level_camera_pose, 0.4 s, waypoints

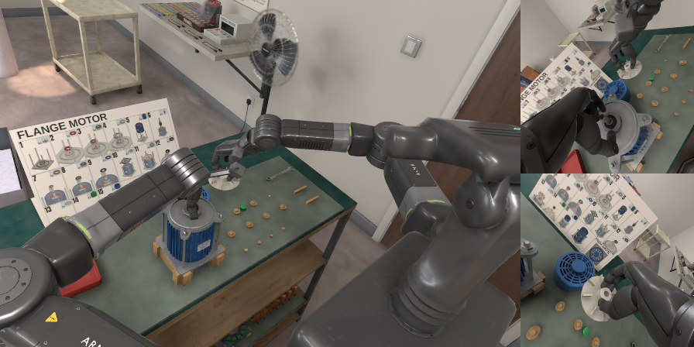R 5 655 787, 0 100 0, -83 0 56, 19, tips 15 30 124, 24 63 125, 6 65 125, -10 43 56, -22 42 51. L -61 598 588, 10 99 3, 27 0 -96, 25, tips 15 -17 110, 17 -70 107, 6 -44 74, -10 -40 66, -21 -39 60. Base. Camera 1664, 11 62 77, 99 -17 0
R501664447500600500417500556019t500500500i500500500m500500500r500500500l500500500 L485650397510599503527500404025t500500500i500500500m500500500r500500500l500500500 B500500500

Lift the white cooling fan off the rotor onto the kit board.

R504685454500600500417500556005t502521493i498489497m500488496 L485650397510599503527500404022t501495496i500499501m500500501r500499500l500500499
